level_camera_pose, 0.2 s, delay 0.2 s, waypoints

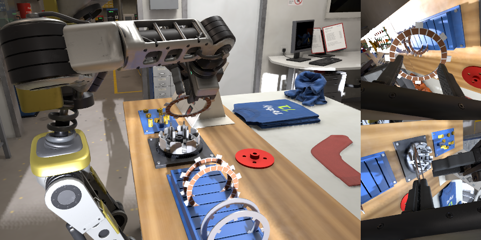R 27 204 669, -16 72 67, -17 -69 70, 2. L 10 223 742, 17 71 -68, 40 58 71, 66. Base. Camera 468, -1 37 93, 100 2 0
R507551417484572567483431570002 L502556436517571432540558571066 B500500500

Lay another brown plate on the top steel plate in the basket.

R507551418484572568483430570000 L502556435517571432540558571066
